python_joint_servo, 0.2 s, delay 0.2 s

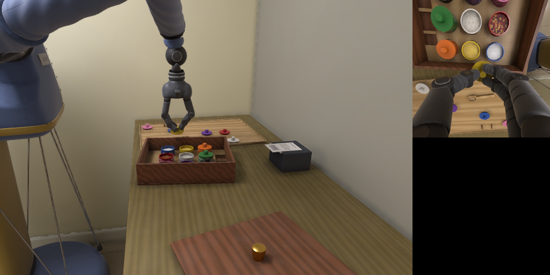R joints 114 42 -117 126 -71 8 6, 612 -199 130, 0 1 -100, -97 24 0, 4, tips 0 -14 176, 15 11 177, -15 12 177. Torso joints 671. Base. Camera 386 -1275 475, 29 90 -34, 95 -30 1
arm.servo_j([1.996, 0.730, -2.049, 2.205, -1.235, 0.142, 0.098])
arm.gripper.move(0.004)
arm.move_thumb(0.000, -0.014, 0.176)
arm.move_index(0.015, 0.011, 0.177)
arm.move_middle(-0.015, 0.012, 0.177)
torso.move(0.671)
base.move(0.000, 0.000, 0.000)

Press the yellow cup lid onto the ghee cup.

arm.servo_j([1.990, 0.787, -2.090, 2.146, -1.236, 0.123, -0.022])
arm.gripper.move(0.000)
arm.move_thumb(0.000, -0.008, 0.173)
arm.move_index(0.015, 0.007, 0.176)
arm.move_middle(-0.015, 0.008, 0.176)
